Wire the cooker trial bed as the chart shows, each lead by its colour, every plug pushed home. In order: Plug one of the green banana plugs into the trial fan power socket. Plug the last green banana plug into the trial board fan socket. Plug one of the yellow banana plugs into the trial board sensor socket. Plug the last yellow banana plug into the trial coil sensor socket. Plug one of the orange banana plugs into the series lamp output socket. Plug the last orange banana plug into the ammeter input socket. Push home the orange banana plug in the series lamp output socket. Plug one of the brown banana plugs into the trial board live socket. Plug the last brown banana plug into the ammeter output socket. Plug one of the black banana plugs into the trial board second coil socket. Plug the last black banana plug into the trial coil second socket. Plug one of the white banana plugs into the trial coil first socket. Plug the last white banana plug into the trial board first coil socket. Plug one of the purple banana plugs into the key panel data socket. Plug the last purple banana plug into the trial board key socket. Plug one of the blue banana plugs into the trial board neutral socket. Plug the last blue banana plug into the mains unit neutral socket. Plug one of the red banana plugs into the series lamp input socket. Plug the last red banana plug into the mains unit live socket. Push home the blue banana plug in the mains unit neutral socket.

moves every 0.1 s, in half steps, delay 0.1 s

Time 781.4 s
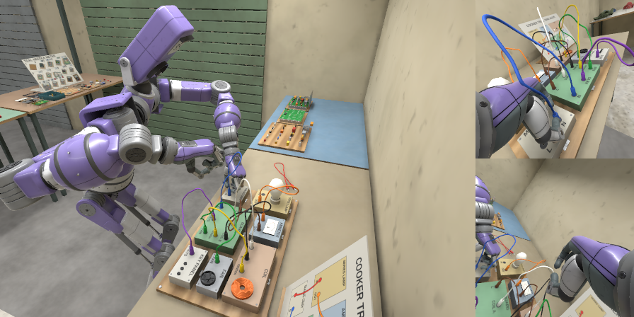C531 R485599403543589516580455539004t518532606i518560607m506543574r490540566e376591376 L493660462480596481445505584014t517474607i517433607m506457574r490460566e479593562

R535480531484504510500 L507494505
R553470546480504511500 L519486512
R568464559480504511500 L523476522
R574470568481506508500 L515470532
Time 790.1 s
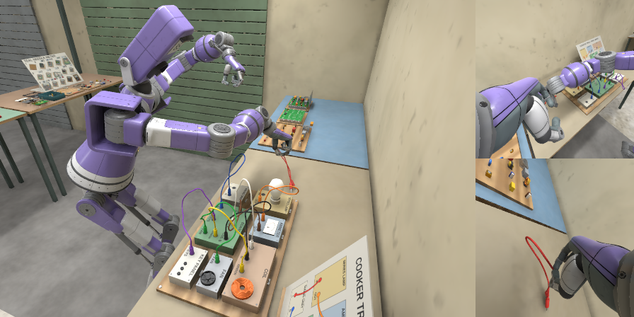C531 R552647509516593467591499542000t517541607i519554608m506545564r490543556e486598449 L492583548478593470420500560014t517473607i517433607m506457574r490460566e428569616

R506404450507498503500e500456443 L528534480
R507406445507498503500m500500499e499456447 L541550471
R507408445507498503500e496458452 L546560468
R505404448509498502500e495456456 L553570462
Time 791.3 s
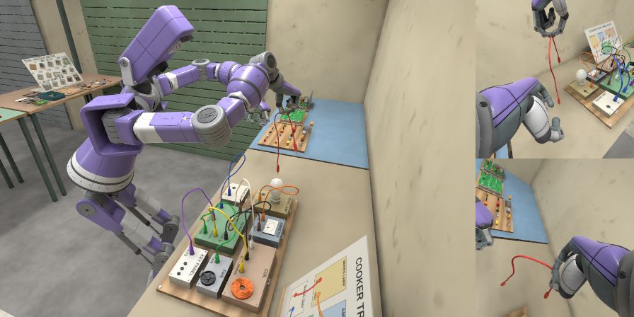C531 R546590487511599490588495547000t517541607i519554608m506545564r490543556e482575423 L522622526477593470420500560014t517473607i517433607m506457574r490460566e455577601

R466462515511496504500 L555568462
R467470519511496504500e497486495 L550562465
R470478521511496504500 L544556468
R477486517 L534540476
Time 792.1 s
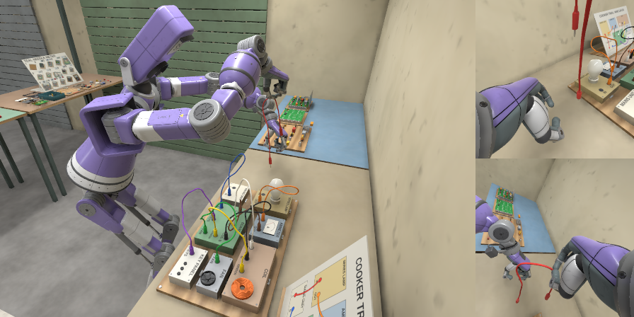C531 R534579494507600503586492550000t517541607i519554608m506545564r490543556e481571422 L539644513478593470420500559014t517473607i517433607m506457574r490460566e470588583

hold
R500502500
hold
hold
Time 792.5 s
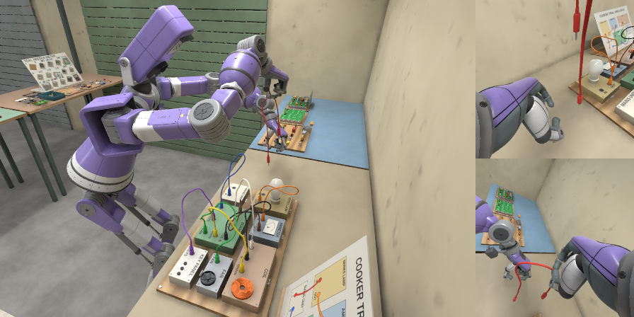C531 R534579494507600503586492550000t517541607i519554608m506545564r490543556e482571422 L539644513478593470420500559014t517473607i517433607m506457574r490460566e470588583

hold
hold
hold
hold
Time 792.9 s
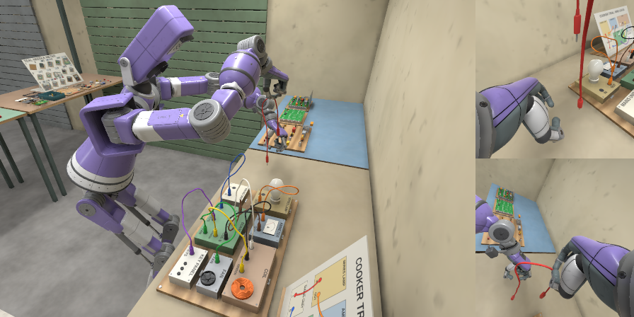C531 R534579494507600503586492550000t517541607i519554608m506545564r490543556e482571422 L539644513478593470420500559014t517473607i517433607m506457574r490460566e470588583

hold
hold
hold
hold
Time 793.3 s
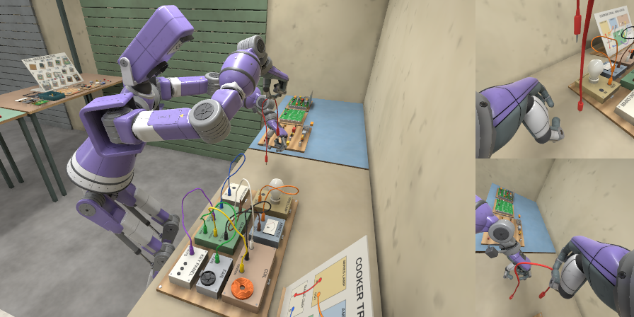C531 R534579494507600503586492550000t517541607i519554608m506545564r490543556e481571422 L539644513478593470420500559014t517473607i517433607m506457574r490460566e470588583

hold
hold
hold
hold
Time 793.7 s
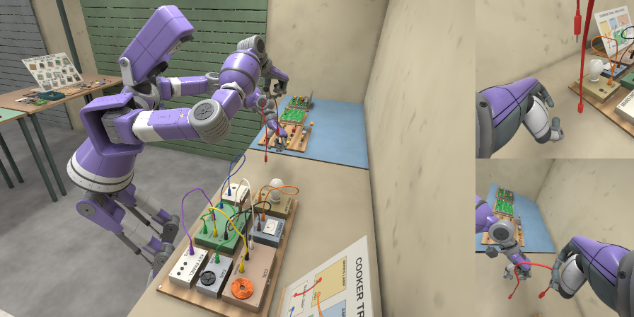C531 R534579494507600503586492550000t517541607i519554608m506545564r490543556e481571422 L539644513478593470420500559014t517473607i517433607m506457574r490460566e470588583

hold
hold
hold
hold
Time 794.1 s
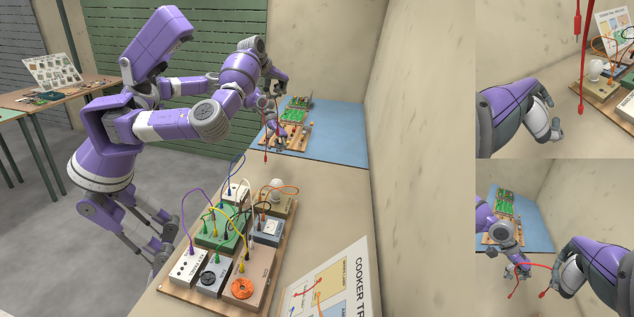C531 R534579494507600503586492550000t517541607i519554608m506545564r490543556e481571422 L539644513478593470420500559014t517473607i517433607m506457574r490460566e470588583

hold
hold
L486502483502500498500
L472502465501500494500
L468502458
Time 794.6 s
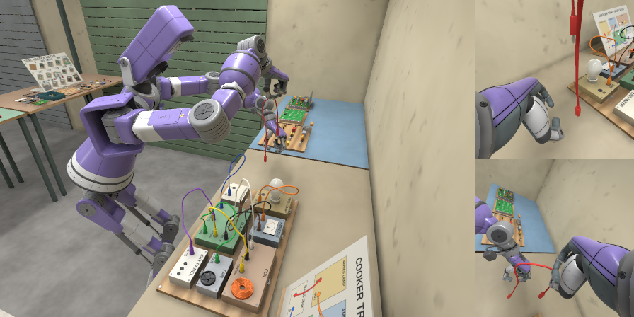C531 R535579494507600503586492550000t517541607i519554608m506545564r490543556e482571422 L537644511479593470420501559014t517473607i517433607m506457574r490460566e470588583

L469502462499500496500
L474502467
L480500474
L488500484
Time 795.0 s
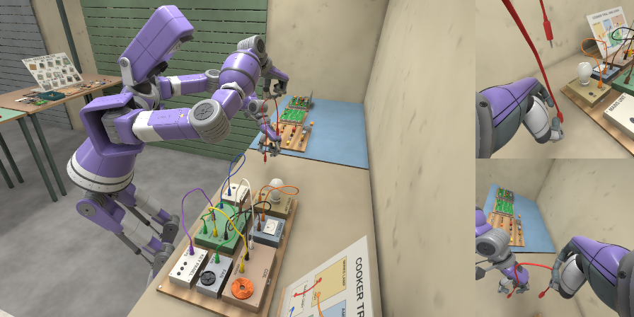C531 R534579494507600503586492550000t517541607i519554608m506545564r490543556e482571422 L531644502482594470419503559014t517473607i517433607m506457574r490460566e470585584

L497500495
hold
hold
hold
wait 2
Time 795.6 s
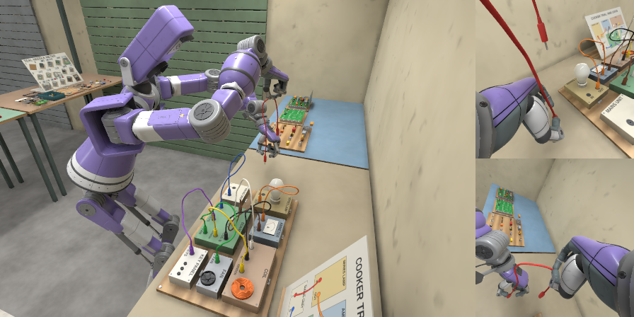C531 R534579494507600503586492550000t517541607i519554608m506545564r490543556e482571422 L531645501482594470420503559014t517473607i517433607m506457574r490460566e470585584

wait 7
L498504502t500499499i500501500
L499506504t500496499i500505500
Lt500496500
Lt500496500i500505500
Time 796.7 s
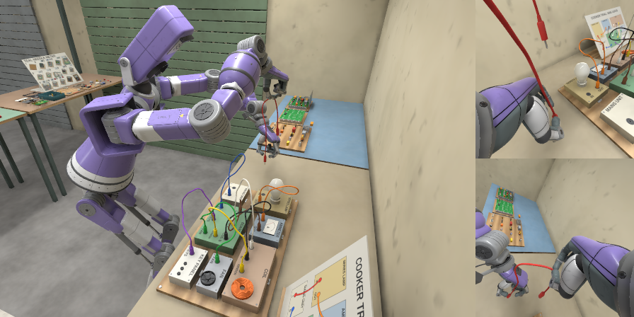C531 R534579494507600503586492550000t517541607i519554608m506545564r490543556e481571422 L530645502482594470420503559010t517471606i517435608m506457574r490460566e470585584

L500500500i500505500
Li500505500
Lt500498500i500505500
Lt500498500i500505500
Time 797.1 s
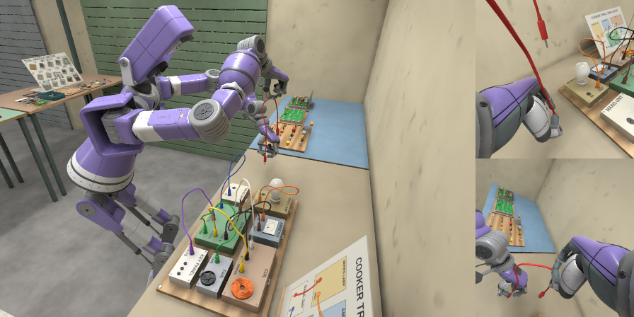C531 R534579494507600503586492550000t517541607i519554608m506545564r490543556e481571422 L530645502482594470420503559005t517468606i518440608m506457574r490460566e470585584

Lt500497500i500505500
Lt501497500i501505500
Lt501497500i501505499
Lt500497500
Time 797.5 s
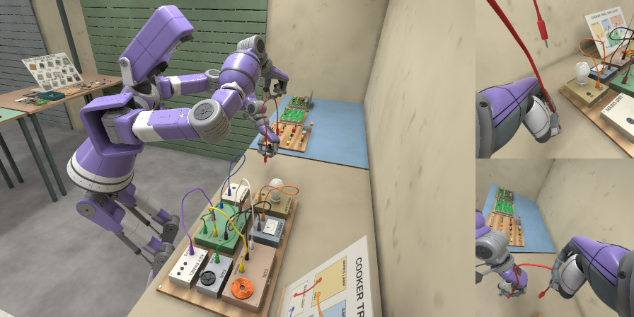C531 R534579494507600503586492550000t517541607i519554608m506545564r490543556e481571422 L530645502482594470420503559000t517465606i519445608m506457574r490460566e470585584

Lt500499499
Lt500495497i501506496m500500498r500500498
Lt501491495i502510494m500500497r500500497
Lt501490495i502510494m500500497
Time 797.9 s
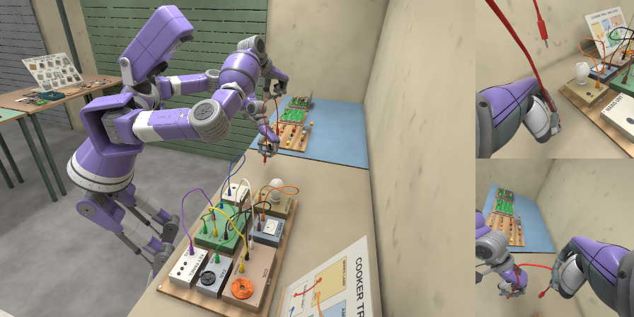C531 R534579494507600503586492550000t517541607i519554608m506545564r490543556e481571422 L530645502482594470420503559000t518464606i519447608m506457573r490460566e470585584

Lm500500497r500500497
Li502511493m500500497r500500497
Lm500500497
R500500498 L500500498t501489494m500500497r500500497
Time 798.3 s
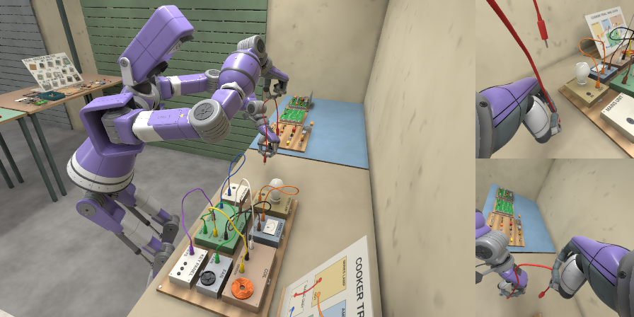C531 R534579494507600503586492550000t517541607i519554608m506545564r490543556e481571422 L530645502482594470420503559000t518464607i519447608m506456569r490460562e470585584

R492508481503498495500 L496494480500494500500e504476491
R481516461507494492500 L493486459500486500500m500500497r500499497
R472524438509490492500 L490478437502478500500
R468530427510488490500 L488478427502472502500
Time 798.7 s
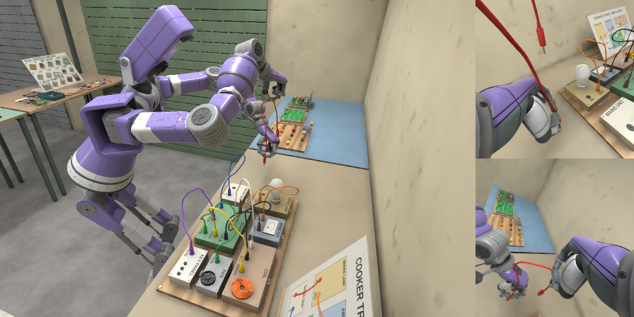C531 R533581490510599505585488552000t517541607i519554608m506545564r490543556e480574416 L530644498483594469417503555000t518464606i520448609m506456566r490459558e471581581

R464536418512486487500 L489478421500468502500m500499498r500499499
R461540412512486487500 L489482422500466502500
R458540411512486487500t501507496i501494497m500500499 L491488428500464502500e519480437
R458540411512486487500t501508495i501493496 L494494436498462502500r500499499e518492439
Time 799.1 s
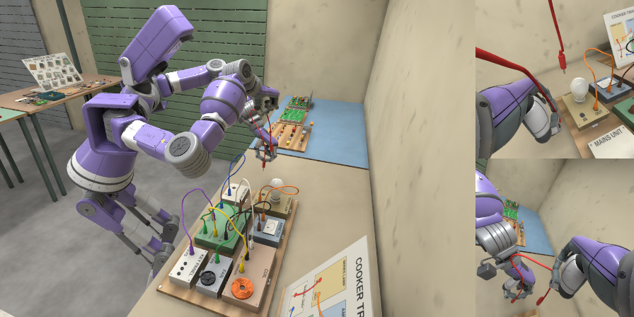C531 R524589471520597516577475559000t517541607i519554608m506545564r490543556e462588390 L527639479490594467405502532000t518464606i520448609m506455563r490458557e477570565

R460540410512486487500t501509494i501492495 L496500444498462502500
R460540408512484487500t501510494 L497506449500462500500
R461538412512484487500t502511493i502491494r500500499 L497510460500464500500
R464536420512486487500 L497512468498468500500
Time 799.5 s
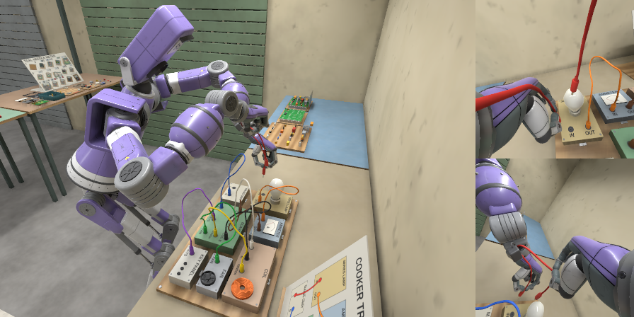C531 R515598452527593527566462565000t517541607i519553608m506545563r490543556e434590373 L527640467499594465400501505000t518464606i520448609m506455563r490457556e480572553

R471530433510490490500t502509494i502492495 L497520478500474502500
R478524443507492492500t501508495i501493496 L497528486500478502500e504512462
R484518456505494493500t501505497i501495498 L500536492500486500500
R489514468505496495500 L499546496
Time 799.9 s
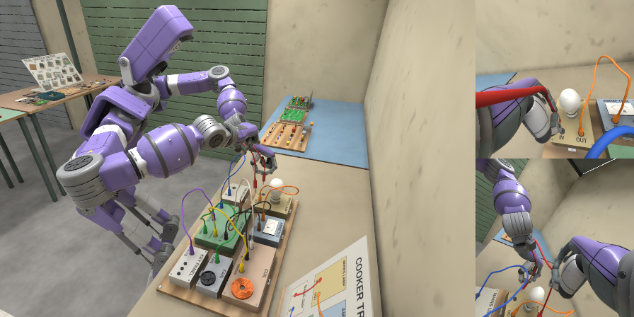C531 R509603440531589534559454567000t518541607i520553608m506545563r490543555e419583369 L526643463504594465401500488000t518464606i520448609m506455563r490457556e480574546

R494508483r500500501 L500546500
R499502496500498500500i500495497 L500538502
R500500500m500500501 L500524502
hold
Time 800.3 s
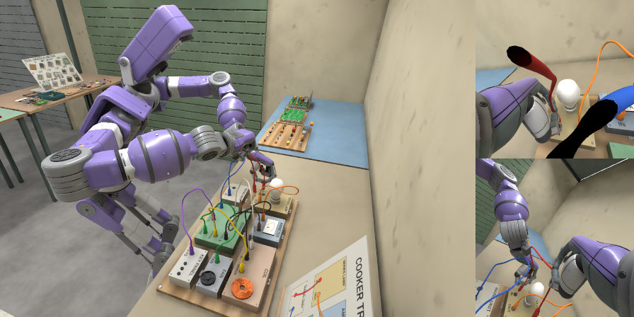C531 R508605435532587537556451567000t517541607i519553608m506545563r490543556e414580369 L526653463505594465401500485000t518464606i520448609m506455563r490457556e481581544

hold
hold
hold
hold
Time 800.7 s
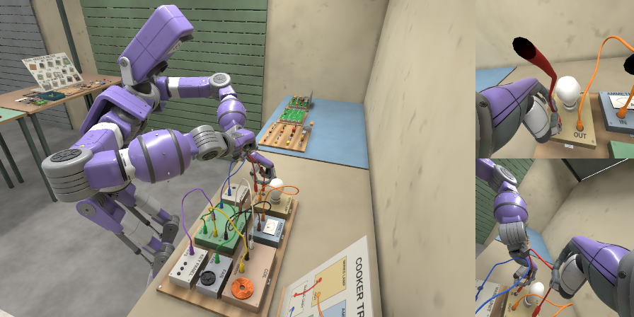C531 R508605435532587537556451567000t517541607i519553608m506545564r490543556e414580369 L526654463505594465401500485000t518464606i520448609m506455563r490457556e481581544

hold
hold
hold
L500500500504500499500
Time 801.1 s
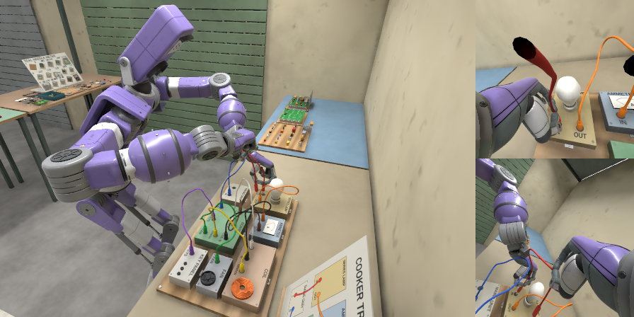C531 R508605435532587536556451567000t517541607i519553608m506545564r490543556e414580369 L526654463505594465401500485000t518464606i520448609m506455563r490457556e481581544

L500502500507500496500
L500502502507500496500e499488488
L502502502505500497500e499490488
L500502500503500497500e500498492
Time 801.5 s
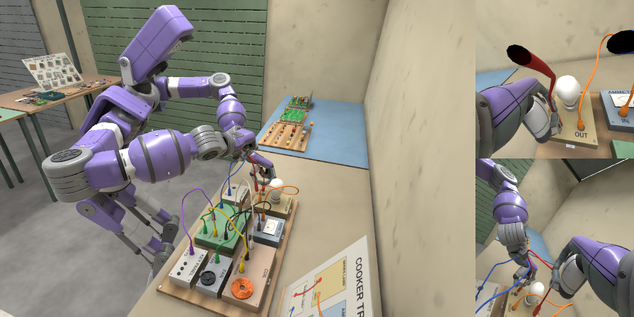C531 R508605435532587537556451567000t517541607i519553608m506545564r490543556e414580369 L527654463507595470401503485000t518464606i520448609m506455563r490457556e481580542

L500504500
L500508500
L500506500
L500506500
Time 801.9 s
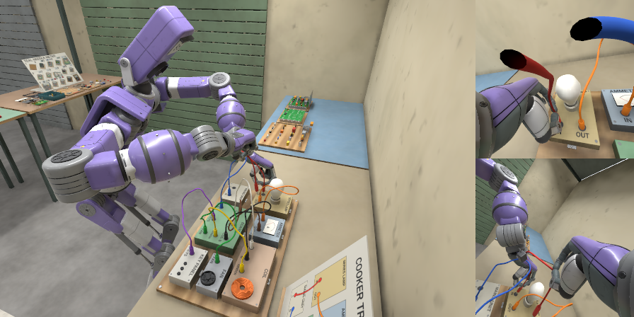C531 R508605435532587537556451567000t517541607i519553608m506545564r490543556e414580369 L527655463508595471401504485000t518464606i520448609m506455563r490457556e481580541

L500506500
hold
hold
hold
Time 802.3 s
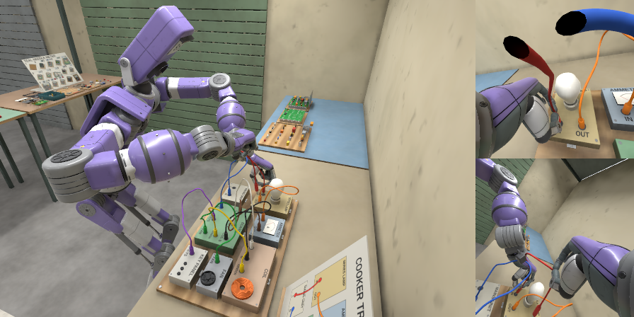C531 R508605435532587537556451567000t517541607i519553608m506545564r490543556e414580369 L527656463508595471401504485000t518464606i520448609m506455563r490457556e481581541

L500508500
L500516500
L498520498
L498522498
L495526497
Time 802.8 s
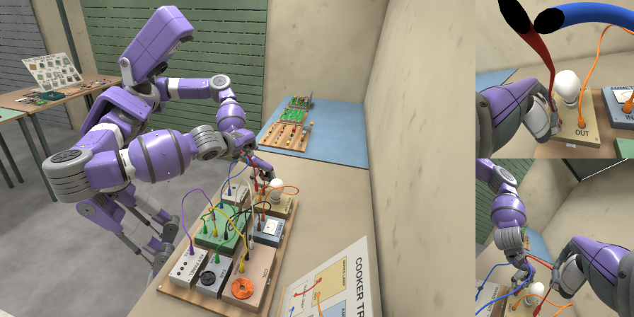C531 R508605435532587536556451567000t517541607i519553608m506545564r490543556e414580369 L527658463509595470401505485000t518464606i520447608m506455563r490457556e481583541

L495530497
L495532495e500532498
L493534495e500538498
L493534495e499530496
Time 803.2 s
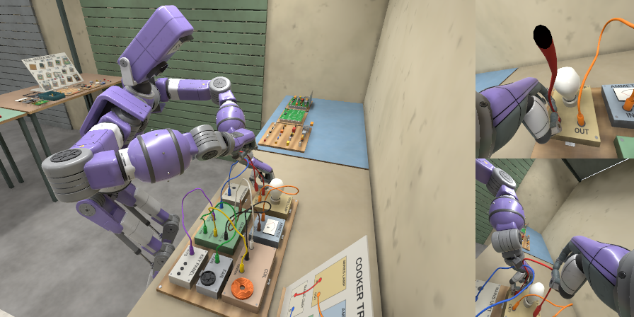C531 R507605436532587536556451567000t517541607i519553608m506545564r490543556e414580369 L527660463509595470401505485000t518464604i521446607m506455563r490457556e481585541

L493534495503500503500e499522494
hold
L495530495
L495520497
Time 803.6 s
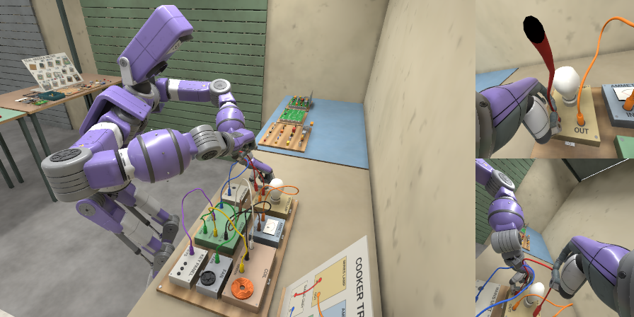C531 R507605436532587536556451567000t517541607i519553608m506545564r490543556e414580369 L526660463510595470401505485000t518464604i521446606m506455563r490457556e481587541

L498508498
L500500500
L500494500
L500494500
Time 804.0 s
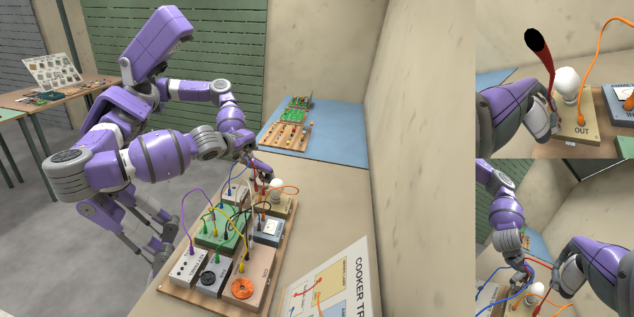C531 R508605435532587537556451567000t517541607i519553608m506545564r490543556e414580369 L526660463508595471401504485000t518464605i520447608m506455563r490457556e481587542

hold
hold
R504496507500498500500 L500500500t501492495i500510493r500500501
R509492514498494500500 L500504500t501498498i500501496m500501505r500501504
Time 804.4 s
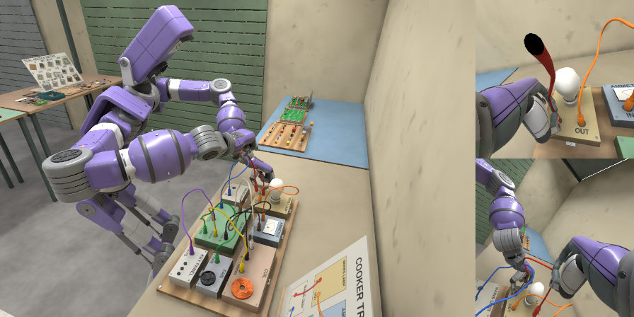C531 R508605435532587536556451567000t517541607i519553608m506545564r490543556e414580369 L527659463508595471401504485000t517463606i520447609m506455563r490457556e481587542

R515486521498490500500 Lt500507500i498491499m500499507r500500507
R520482526498488500500 L500500502t500510502i497486500m500501510r500502508
R524480534498486500500 L499486515t500511503i498486501r500502506
R525478542496484501500e571532517 L496474528t500505500i498493500e500474527
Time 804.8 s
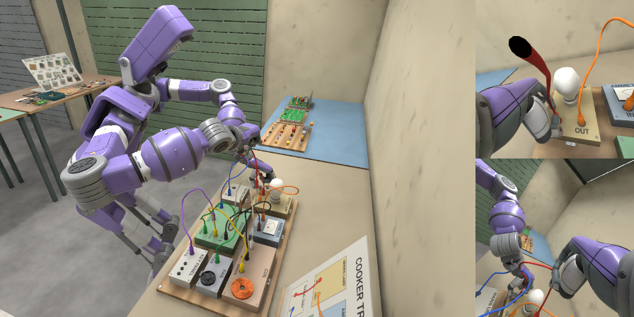C531 R511602440529588538551453572000t517541607i519553608m506545564r490543556e422585370 L526659464508595471401504485009t518471607i519437608m506456572r490459564e481587542

R527476551496482501500 L496464528e499468531
R529478557494478499500 L498456521r500500501e497466525
R531480567494474501500 L500442518500502500500e495458526
R529482578494472501500 L504432526500506500500
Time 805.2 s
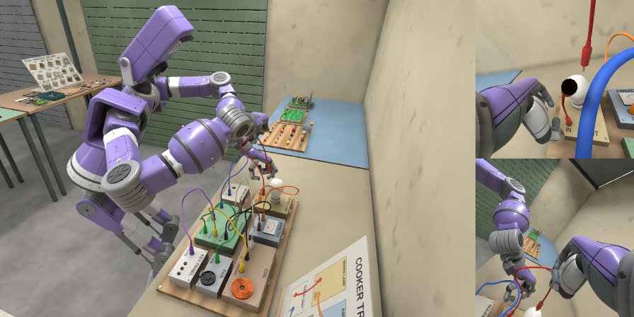C531 R518596454521590538537456582000t517541607i519553608m506545564r490543556e445593378 L526649470509595471401504486014t518474606i518433608m506457574r490460566e481578549

R525490587494472501500t501506496 L510432547498512502500
R520498592494472501500t501507495i501494496 L519434568498516502500
R513506587494472501500t501508495i501493496m500500499e543504540 L521438577498522502500e471460584
R506512583494474499500i501494497e560500561 L524438581498528502500e465462585
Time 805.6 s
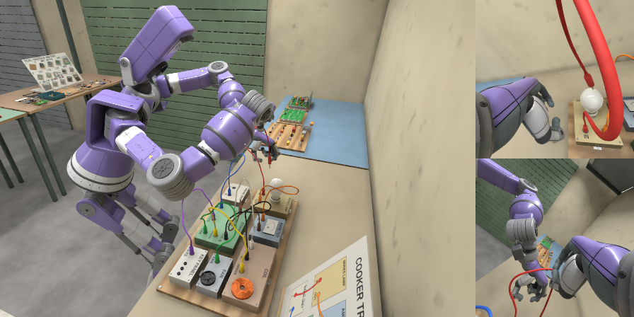C531 R522596473512592538519460590000t517541607i519553608m506545563r490543556e463594391 L529634483504595469400503497014t518474606i518433608m506457574r490460566e476569565

R501514573494478499500i501493496r500500499e551508558 L525444577498532502500e463474577
R498518566494480501500i501494497e540508551 L525450570497534503500
R496516556496484501500t501506496i501496497 L522462555497536503500
R494516548498486500500 L519476541498536502500
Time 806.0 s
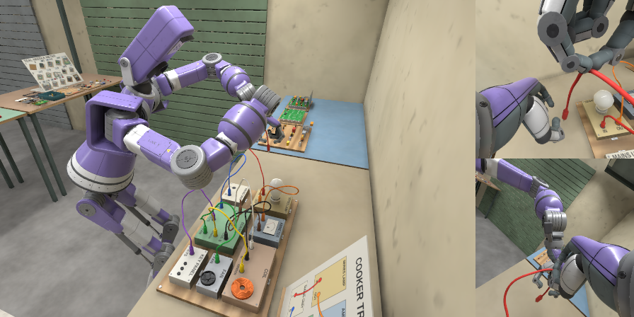C531 R522599486506593536507464593000t517541607i519553608m506545563r490543556e471595401 L534624496496594468402502519014t518474606i518433608m506457574r490460566e471566577

R494516538498488500500m500500501r500500501 L515492530498536502500
R495514532498490500500t501506497 L516502525497536503500
R497510525498494500500 L513514524497536503500
R498506517500496500500 L511520524498534502500
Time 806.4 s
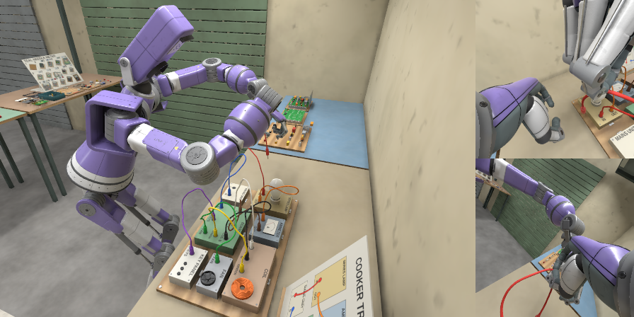C531 R521602494503594534499466594000t517541607i519554608m506544563r490543556e475596407 L537623502485594468410500544014t518474606i518433608m506457574r490460566e470572582

R498502509 L509524525498532500500
R500502502 L509524523498526500500
L509522523498520502500
R500500500 L506518519500516502500
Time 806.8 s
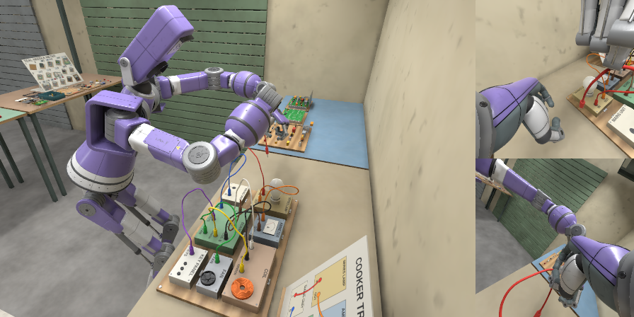C531 R521603496503594535498465594000t517541607i519554608m506544564r490543556e476597409 L539628509476593471422500563014t518474606i518433608m506457574r490460566e472583581

L502510510500510500500
hold
L500500500
hold
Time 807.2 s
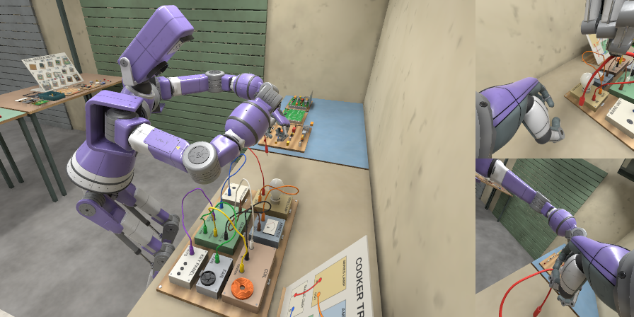C531 R521603496503594535498465594000t517541607i519554608m506544564r490543556e476597409 L539629510475593472425500567014t518474606i518433608m506457574r490460566e472584580

hold
hold
hold
hold
